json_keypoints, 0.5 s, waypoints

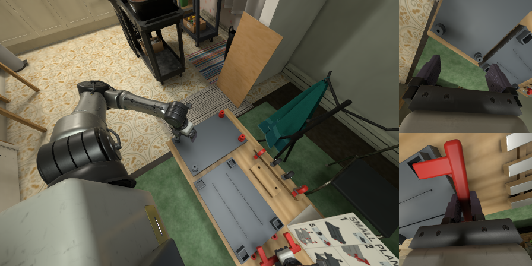R 373 -309 130, 17 -3 -98, -20 -98 0, 21. L 286 339 265, 8 -2 -100, 47 -88 6, 94. Base. Head 58 64. Camera 193 52 872, 23 37 -90, 85 -53 0
{"right": {"points": [352.6, -305.2, 247.7, 377.1, -288.7, 129.6, 368.9, -329.1, 129.4]}, "left": {"points": [276.6, 342.3, 384.5, 312.9, 289.0, 268.4, 259.5, 389.5, 261.6]}, "base": [0.0, 0.0, 0.000], "head": [1.014, 1.118]}

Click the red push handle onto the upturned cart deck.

{"right": {"points": [336.5, -333.4, 194.8, 357.3, -322.8, 76.7, 357.5, -342.8, 76.6]}, "left": {"points": [276.9, 342.4, 384.7, 313.3, 289.3, 268.5, 259.9, 389.8, 261.8]}, "base": [0.0, 0.2, 0.000]}
